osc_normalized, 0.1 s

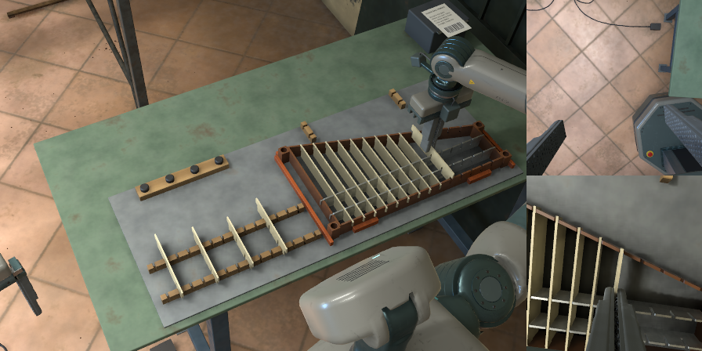R 441 -599 59, 0 0 -100, -21 -98 0, 2. L 505 363 239, 0 0 -100, 0 -100 0, 128. Base. Camera -139 324 1257, 49 -38 -79, -61 -79 0

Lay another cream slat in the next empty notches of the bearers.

[-0.003, 0.004, -0.015, 0.000, 0.000, 0.000, 1.00, 0.000, 0.000, 0.000, 0.000, 0.000, 0.000, -1.00, 0.000, 0.000, 0.000]
